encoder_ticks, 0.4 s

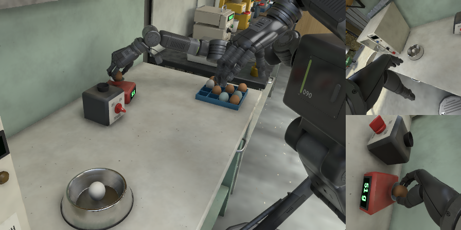R joints 42 63 -22 74 58 -58 -40, 552 -604 116, 20 -50 -84, 91 41 -3, 34, tips 15 21 125, 24 70 125, 6 71 126, -11 42 57, -22 41 52. L joints 118 23 -74 111 -94 104 -93, 379 23 362, 0 0 -100, -100 0 0, 96, tips 15 12 123, 21 -106 124, 4 -106 125, -13 -107 122, -28 -104 102. Torso joints 332. Camera 760 549 613, -33 -79 -51, -94 34 8
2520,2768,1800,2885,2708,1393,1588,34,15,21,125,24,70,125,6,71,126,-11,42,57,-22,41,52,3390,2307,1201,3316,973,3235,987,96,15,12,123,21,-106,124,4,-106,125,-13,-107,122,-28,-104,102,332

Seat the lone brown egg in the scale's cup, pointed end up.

2518,2767,1800,2883,2708,1396,1587,19,15,23,125,24,69,125,6,70,126,-11,42,57,-21,41,53,3390,2307,1201,3315,973,3235,987,96,15,12,123,21,-106,124,4,-106,125,-13,-107,122,-28,-104,102,332
